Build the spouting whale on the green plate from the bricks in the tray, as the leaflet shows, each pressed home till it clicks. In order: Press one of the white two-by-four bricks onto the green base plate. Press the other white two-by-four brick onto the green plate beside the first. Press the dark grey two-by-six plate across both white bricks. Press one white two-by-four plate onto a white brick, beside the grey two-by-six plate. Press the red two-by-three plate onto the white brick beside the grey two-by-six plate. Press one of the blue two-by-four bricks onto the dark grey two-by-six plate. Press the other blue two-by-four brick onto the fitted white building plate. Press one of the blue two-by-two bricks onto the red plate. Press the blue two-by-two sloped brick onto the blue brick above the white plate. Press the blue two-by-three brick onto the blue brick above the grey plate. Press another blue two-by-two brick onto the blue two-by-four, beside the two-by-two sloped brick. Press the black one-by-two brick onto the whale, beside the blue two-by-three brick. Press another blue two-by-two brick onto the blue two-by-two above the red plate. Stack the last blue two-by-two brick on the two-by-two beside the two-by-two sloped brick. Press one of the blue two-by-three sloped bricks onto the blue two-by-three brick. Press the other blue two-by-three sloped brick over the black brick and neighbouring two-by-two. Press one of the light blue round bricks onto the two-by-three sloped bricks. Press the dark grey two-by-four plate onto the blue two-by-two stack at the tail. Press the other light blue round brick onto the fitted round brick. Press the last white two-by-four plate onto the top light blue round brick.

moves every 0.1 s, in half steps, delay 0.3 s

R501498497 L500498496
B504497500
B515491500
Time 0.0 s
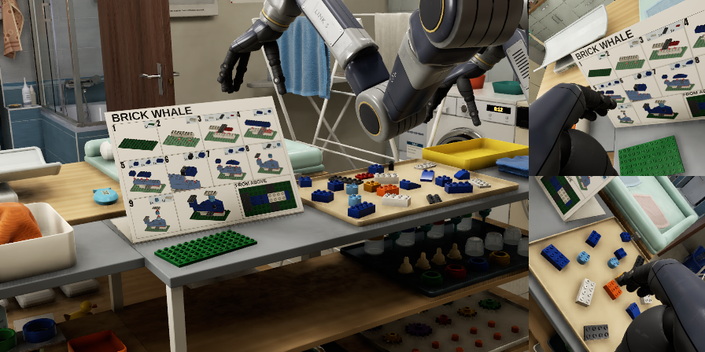C515 R603563616500600500419500558096t515488623i521606624m504606625r487607622l472604602e645572559 L496538578500600500581500442096t515512623i521394624m504394625r487393622l472396602e552542521

B529483501
B538478501
B538477501
R496504506 B532481500
B519488500
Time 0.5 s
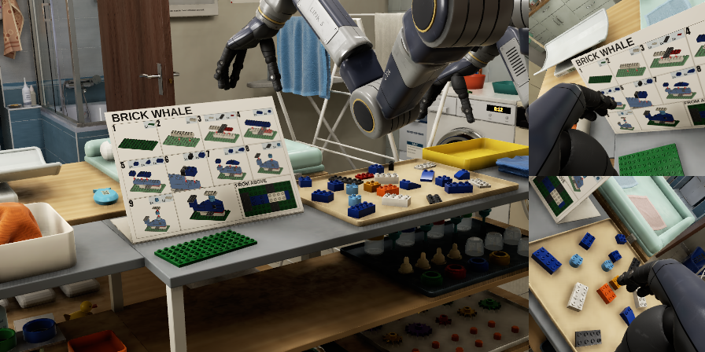C515 R597563629500600500419500558096t515488623i521606624m504606625r487607622l472604602e640571571 L490538590500600500581500442096t515512623i521394624m504394625r487393622l472396602e547542532

hold
L511490477
hold
hold
hold
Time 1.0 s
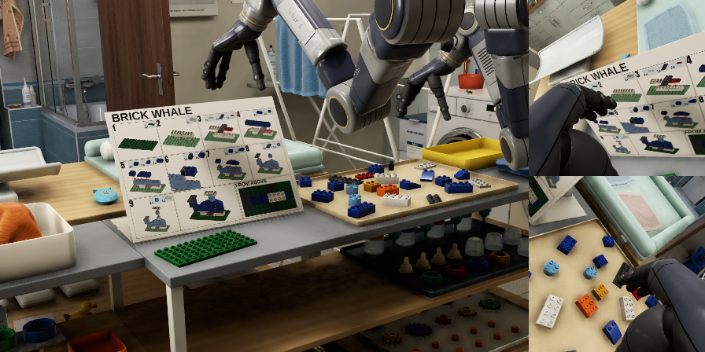C515 R594563635500600500419500558096t515488623i521606624m504606625r487607622l472604602e635572580 L487537597500600500581500442096t515512623i521394624m504394625r487393622l472396602e543542542

hold
hold
hold
hold
hold
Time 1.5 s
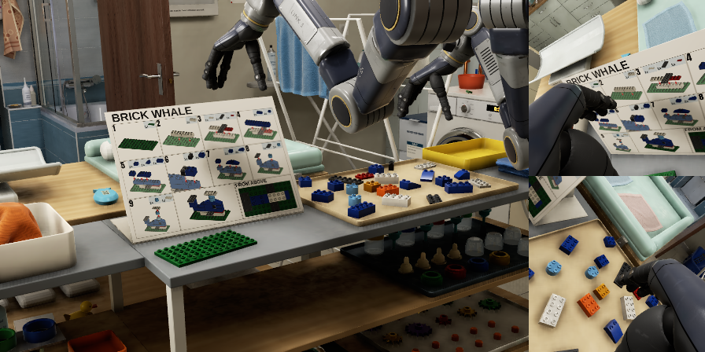C515 R593564637500600499419501558096t515488623i521606624m504606625r487607622l472604602e636572581 L486539599500600499582499442096t515512623i521394624m504394625r487393622l472396602e543542542

R499502498 L499502498
R498512501e501512502 L498512501e498510501
R500526500e501526504 L499526498e498526501
R501538497e501538502 L501538497e500538500
R500546496e495544493 L500546496e501546497
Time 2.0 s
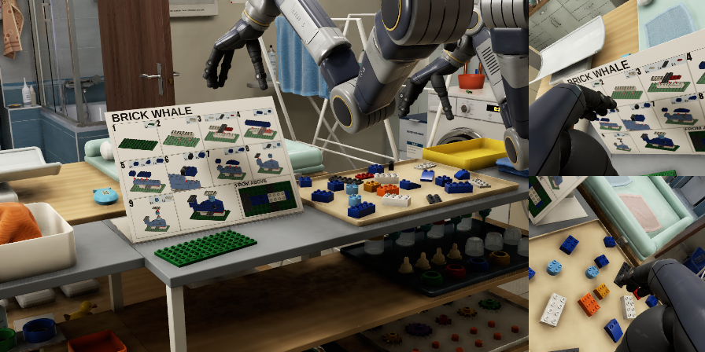C515 R594564636500600500419500558096t515488623i521606624m504606625r487607622l472604602e636573580 L486539598500600500581500442096t515512623i521394624m504394625r487393622l472396602e543543542

R500548496e492546490 L500550496e501546497
R500544496e497542497 L500544496e499544498
R501542497e500542500 L501540497e500542500
R501540497e501542502 L501540497e500540500
R501538497e501540504 L501538497e498540501
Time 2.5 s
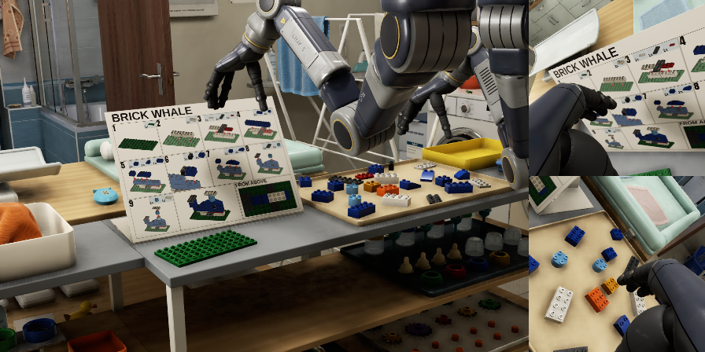C515 R594577636500600500419500558096t515488623i521606624m504606625r487607622l472604602e634584578 L486552598500600500581500442096t515512623i521394624m504394625r487393622l472396602e543555541

R501538497e501540504 L501538497e498540501
R501538497e501540504 L500538496e500540500
R499540496e501540502 L500540496e500540500
R499540496e503540501 L501540497e500540500
R501534497e505538509 L499534498e499536503
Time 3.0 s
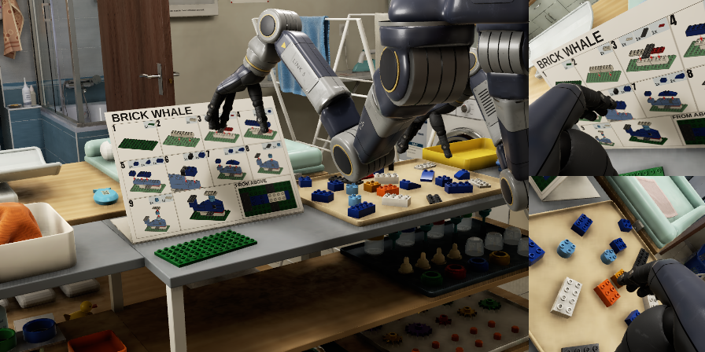C515 R594588636500600500419500558096t515488623i521606624m504606625r487607622l472604602e634596579 L487563598500600500581500442096t515512623i521394624m504394625r487393622l472396602e543566541

R501520497e511530517 L499520498e496526506
R501506497
hold
hold
hold
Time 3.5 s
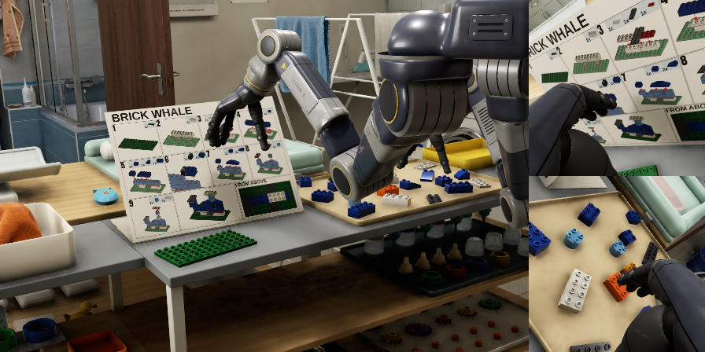C515 R594596636500600500419500558096t515488623i521606624m504606625r487607622l472604602e636604581 L486570598500600500581500442096t515512623i521394624m504394625r487393622l472396602e543574542

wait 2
Rr500498500
Ri501500500m501500500r500475500l501490505
Ri502500500m502500500r501445484l504460505
Rr502440459l507438484
Ri502500500r503461446l506447457
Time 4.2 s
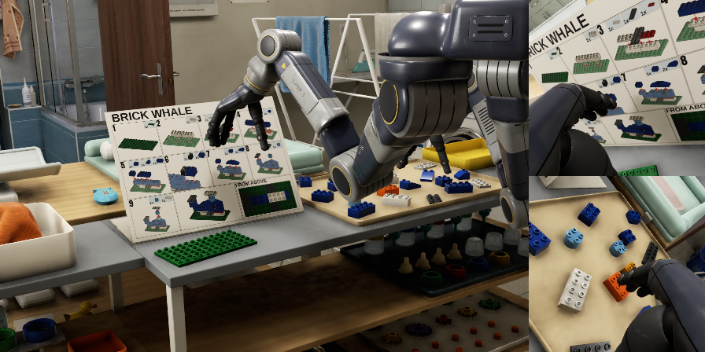C515 R594596636500600500419500558096t515488623i521606624m504606625r487600622l472603603e636604580 L486570598500600500581500442096t515512623i521394624m504394625r487393622l472396602e543574542

Rr502486464l503474456 L501500497
Rl500497472
Rr500500498l500500492
R500500500500502500500t500505501i500492501m500495500r500501496l500501496 L500498489
R496500517500510500500t500512501i500485501m500488500e495500510 L496490461
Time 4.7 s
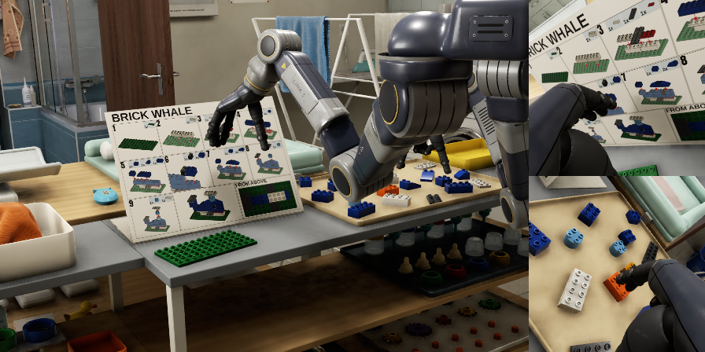C515 R594596636500600500419500558096t515488623i524605624m506606625r490540570l479538566e636604580 L486570598500600500581500442096t515512623i521394624m504394625r487393622l472396602e543574542

R493500533500518500500i500486501m500488500r500500497e491498521 L491482431
R490500547500528500500t500513500i500489500m500488500 L487478409
R488500554502536499500t500513500i500489500m500488500 L487476396
R486502561502538499500t500514500i500489500m500488500 L487474392
R486502565500538500500t500513500i500489500m501488500 L486472390e476498494
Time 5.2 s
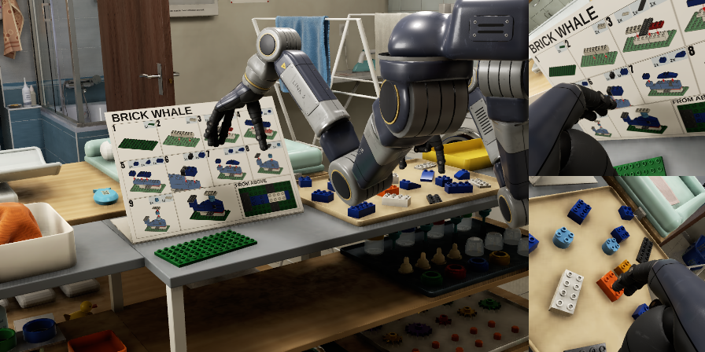C515 R593596642500600499425501566079t515499624i524591626m506595625r490540566l478539560e635603584 L485568589500600500581500442096t515512623i521394624m504394625r487393622l472396602e541577540

R487502567503538501500t500511500i500495500m501488500 L485472390e488484509
R487502567503540501500t500503500i500495500m500495500 L485470392e513458536
R487502567502540499500t500502500i500497500m500495500 L486470390e523434551
R487500567502538499500t500499500i500498500m500499500 L487474392e515418550
R486500565502538499500t500508499i499496499m500495499r500500499l501500499 L486474390e497410544
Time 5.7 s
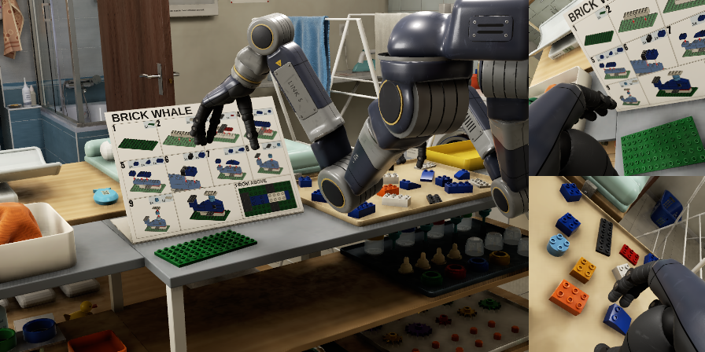C515 R589597661500600500456500590043t515518624i524576626m507576625r490540566l478539560e635599595 L480560557500600501582500442096t515512623i521394624m504394625r487393622l472396602e539574541

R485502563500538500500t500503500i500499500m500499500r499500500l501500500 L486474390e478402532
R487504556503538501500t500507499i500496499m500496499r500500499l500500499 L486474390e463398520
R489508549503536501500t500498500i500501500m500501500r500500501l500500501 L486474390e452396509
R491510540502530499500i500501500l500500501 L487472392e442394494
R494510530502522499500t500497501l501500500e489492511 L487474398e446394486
